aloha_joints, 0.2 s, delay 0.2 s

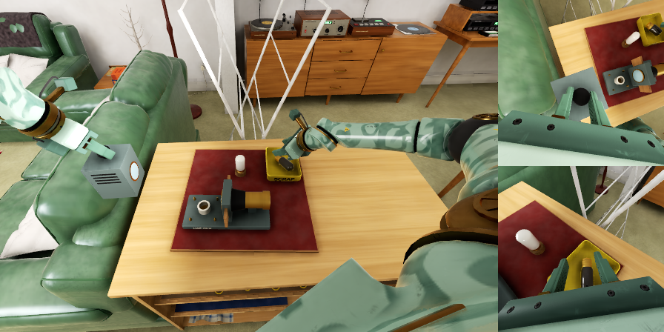R joints 48 70 -71 90 -138 26 12, 541 -441 929, 70 9 -71, 30 -94 18, 48. L joints 81 15 -67 62 -131 92 -45, 620 47 1088, 21 -37 -91, -86 -50 0, 29. Torso joints 414. Base. Head -32 47. Camera 110 -42 1451, 58 -36 -73, -53 -85 0
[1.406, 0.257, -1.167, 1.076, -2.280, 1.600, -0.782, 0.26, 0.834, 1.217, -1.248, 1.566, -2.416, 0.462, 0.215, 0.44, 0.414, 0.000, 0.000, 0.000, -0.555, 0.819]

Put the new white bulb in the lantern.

[1.406, 0.257, -1.166, 1.076, -2.279, 1.600, -0.783, 0.17, 1.184, 1.109, -1.466, 1.512, -2.194, 0.914, -0.726, 0.44, 0.415, 0.000, 0.000, 0.000, -0.554, 0.819]
